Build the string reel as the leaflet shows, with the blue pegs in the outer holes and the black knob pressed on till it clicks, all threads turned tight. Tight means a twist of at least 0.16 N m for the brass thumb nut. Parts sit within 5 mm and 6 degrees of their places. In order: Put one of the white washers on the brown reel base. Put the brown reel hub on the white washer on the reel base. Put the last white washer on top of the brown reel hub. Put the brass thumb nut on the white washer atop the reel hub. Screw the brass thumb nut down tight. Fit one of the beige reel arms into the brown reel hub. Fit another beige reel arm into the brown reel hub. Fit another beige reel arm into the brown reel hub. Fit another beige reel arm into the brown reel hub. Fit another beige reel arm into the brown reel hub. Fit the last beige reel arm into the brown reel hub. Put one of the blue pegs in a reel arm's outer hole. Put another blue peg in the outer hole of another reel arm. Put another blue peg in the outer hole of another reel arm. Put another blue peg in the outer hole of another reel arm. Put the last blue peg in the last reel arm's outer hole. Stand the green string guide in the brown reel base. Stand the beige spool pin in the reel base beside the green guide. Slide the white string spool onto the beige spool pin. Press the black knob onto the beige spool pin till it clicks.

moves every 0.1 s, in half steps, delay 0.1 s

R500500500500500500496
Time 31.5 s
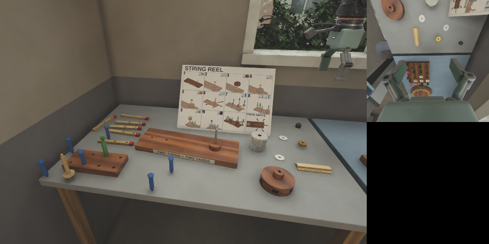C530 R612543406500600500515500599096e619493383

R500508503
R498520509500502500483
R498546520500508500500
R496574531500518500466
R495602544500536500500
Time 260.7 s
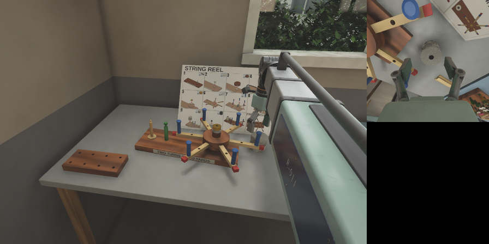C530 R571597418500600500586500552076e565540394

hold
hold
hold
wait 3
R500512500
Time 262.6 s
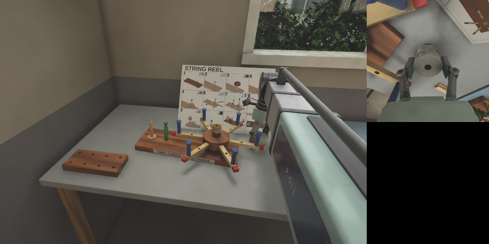C530 R573609418500600500585500552057e567551393

hold
hold
R500484500
R503466503
R518438519
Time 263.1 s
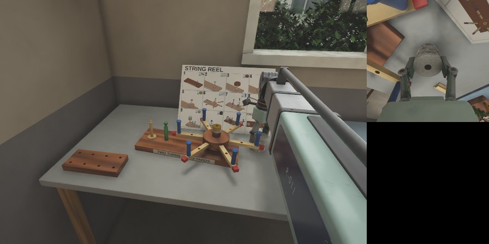C530 R573608418500600500585500552057e567551393

R530416533
R531388528500502500500
R516368509
R477362487500504500500
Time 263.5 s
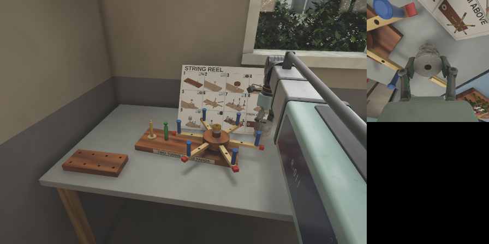C530 R577594422500600500586500552057e570541397

R437370477500506500500
R392396482500506500500
R362422494500508500500
R344450504499508501500
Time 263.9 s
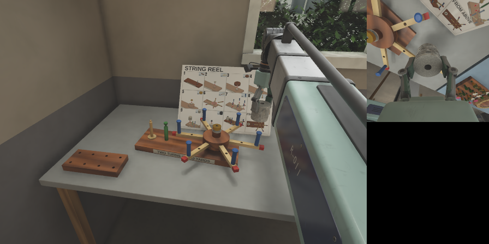C530 R567574419501600500587499549057e564523395

R336470513499508501500
R334484516499508501500
R332490521501508501500
R332494521501508501500
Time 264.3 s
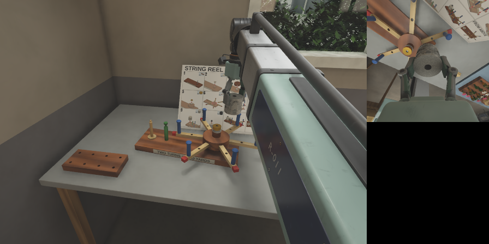C530 R541569421501600500589500545057e542517396

R332496521501508501500
R332498521500508503500
R332498521499508501500
R332500521499506501500
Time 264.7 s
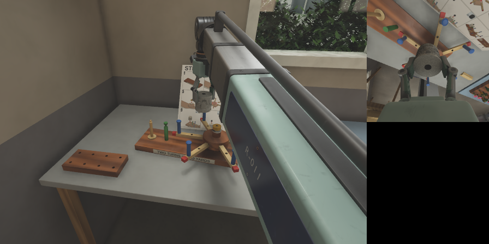C530 R514568424500600500591500541057e519516399

R331504519500506500500
R332516518501506501500
R339526516
R358542511
